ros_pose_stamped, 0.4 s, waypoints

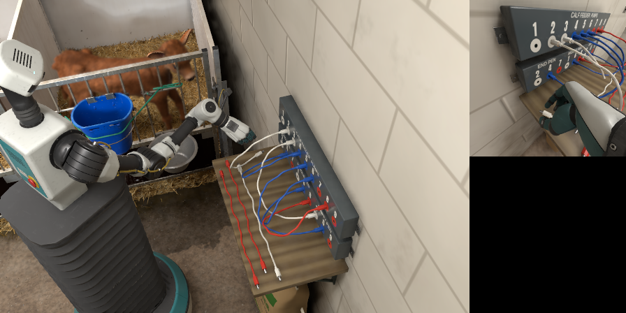R 643 -276 102, 55 -10 -83, -13 -99 3, 10, tips 15 29 124, 15 65 126, 7 44 74, -10 40 66, -21 39 59. Base. Camera -338 -1050 1350, 50 45 -74, 62 -79 -5
pose: {position: {x: 0.6434, y: -0.2756, z: 0.1024}, orientation: {x: 0.955, y: -0.058, z: 0.289, w: 0.032}}
gripper: {position: 0.0103}
thumb: {thumb_x: 0.0146, thumb_y: 0.0289, thumb_z: 0.1244}
index: {index_x: 0.0149, index_y: 0.0649, index_z: 0.1255}
middle: {middle_x: 0.0066, middle_y: 0.0436, middle_z: 0.0740}
ring: {ring_x: -0.0099, ring_y: 0.0405, ring_z: 0.0658}
little: {little_x: -0.0215, little_y: 0.0392, little_z: 0.0593}
base: {forward: 0.0000, left: 0.0000, turn_left: 0.000}

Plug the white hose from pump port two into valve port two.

pose: {position: {x: 0.6197, y: -0.2891, z: 0.0560}, orientation: {x: 0.924, y: -0.116, z: 0.362, w: 0.045}}
gripper: {position: 0.0106}
thumb: {thumb_x: 0.0143, thumb_y: 0.0284, thumb_z: 0.1243}
index: {index_x: 0.0148, index_y: 0.0647, index_z: 0.1255}
middle: {middle_x: 0.0066, middle_y: 0.0440, middle_z: 0.0734}
ring: {ring_x: -0.0100, ring_y: 0.0405, ring_z: 0.0656}
little: {little_x: -0.0215, little_y: 0.0392, little_z: 0.0590}
base: {forward: -0.0001, left: -0.0001, turn_left: 0.000}
